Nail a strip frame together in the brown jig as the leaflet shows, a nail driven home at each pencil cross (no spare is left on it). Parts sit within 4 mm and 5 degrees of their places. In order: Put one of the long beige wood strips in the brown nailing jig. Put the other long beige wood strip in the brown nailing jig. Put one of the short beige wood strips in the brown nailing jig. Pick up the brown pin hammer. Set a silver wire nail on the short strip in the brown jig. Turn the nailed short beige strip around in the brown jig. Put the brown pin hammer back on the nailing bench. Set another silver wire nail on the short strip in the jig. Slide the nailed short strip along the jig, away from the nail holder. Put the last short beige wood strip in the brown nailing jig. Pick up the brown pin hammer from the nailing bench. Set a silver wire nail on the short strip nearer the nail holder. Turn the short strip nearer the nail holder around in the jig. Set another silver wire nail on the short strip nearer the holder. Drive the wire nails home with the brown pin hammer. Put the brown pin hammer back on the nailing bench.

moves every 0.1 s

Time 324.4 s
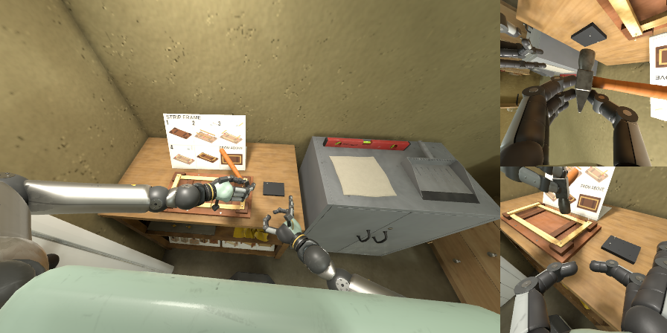C552 R526660316450537578582493557016t500482629i523603629m500516630r477603629e624611222 L500637337574547549441509580013t500513643i523481645m500482645r477469647e378572286 E505552

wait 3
L500499498
hold
L500499498
hold
hold
L482560488
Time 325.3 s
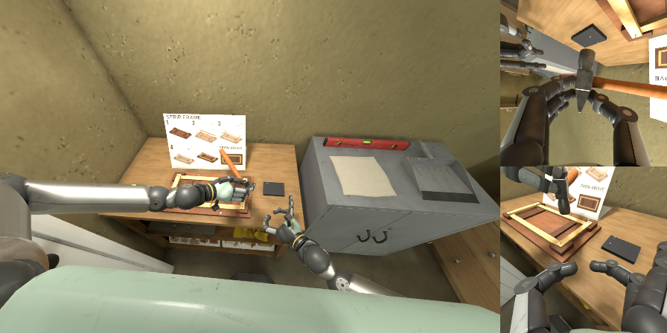C552 R526660316450537578582493557016t500482629i523603629m500516630r477603629e624611222 L500637336573547549441509580013t500513643i523481645m500482645r477469647e378572286 E505552

L466608478e510544487
L486538488e503513496
L518436508e494471509
L516460507
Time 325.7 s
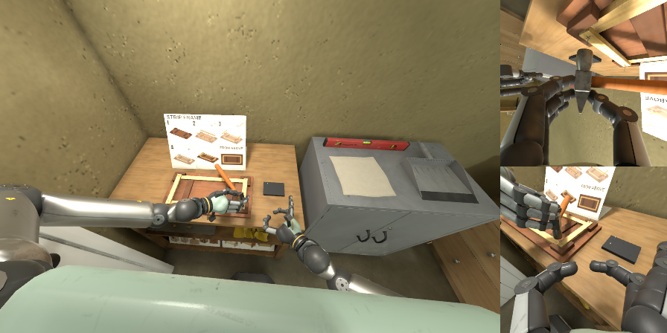C552 R526661316450537578582493557016t500482629i523603629m500516630r477603629e625611222 L497649335574546549441509580014t500512643i523480645m500481645r477469647e380577285 E505552

L485553489
L480562484i500512496
L508464503e497485505
L519441508i500514495e496472512
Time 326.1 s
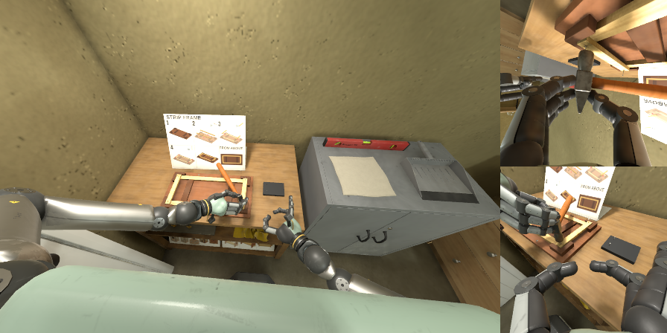C552 R526661316450537578582493557016t500482629i523603629m500516630r477603629e625611222 L495654333574547549441509580014t500513643i523480645m500482645r477469647e380579284 E505552

L500509499e503504502
L478576483
L496509494
L518433508e493469509
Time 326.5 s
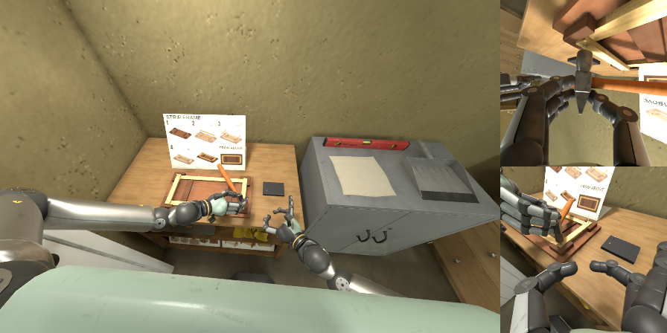C552 R526660316450537578582493557016t500482629i523603629m500516630r477603629e624611222 L493657333574547549441509580014t500512643i523480645m500481645r477469647e379580283 E505552

L510474506e500490506
L481568486e509528494
L485548487i500512496
L515444507
